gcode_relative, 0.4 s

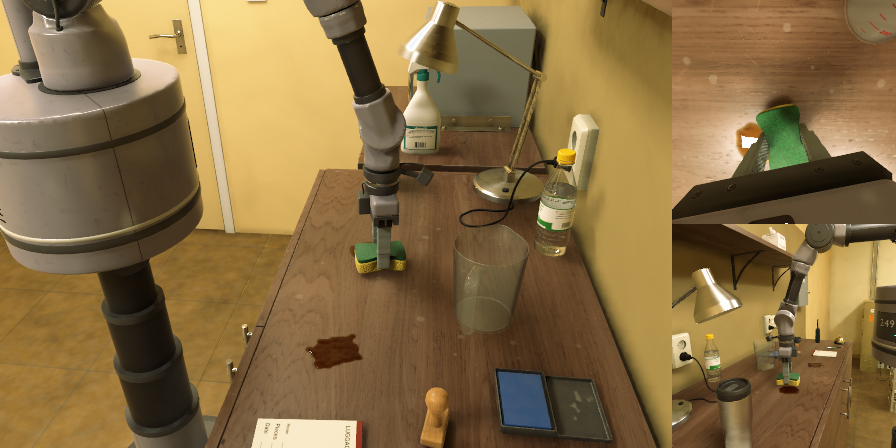R 421 -277 907, -1 0 -100, -52 -85 0, 49. Camera -181 -984 1525, 49 71 -51, 80 -59 -4

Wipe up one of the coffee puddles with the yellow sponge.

G91 G1 X20.3 Y54.7 Z-6.7 A0.0 B0.0 C0.0 S47.6
